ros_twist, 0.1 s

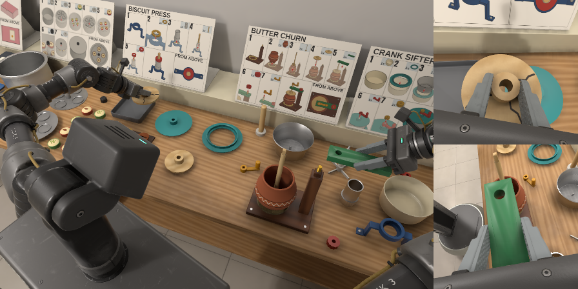R 622 -242 322, -19 70 -69, 97 26 0, 41. L 624 586 161, 73 -1 -69, -1 -100 0, 35. Camera 5 -251 931, 54 41 -74, 60 -80 -1

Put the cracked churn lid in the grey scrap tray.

right_twist: {linear: {x: 0.000, y: 0.000, z: 0.000}, angular: {x: 0.00, y: 0.00, z: 0.00}}
right_gripper: {position: 0.031}
left_twist: {linear: {x: -0.011, y: 0.218, z: -0.119}, angular: {x: 0.00, y: 0.00, z: 0.45}}
left_gripper: {position: 0.025}
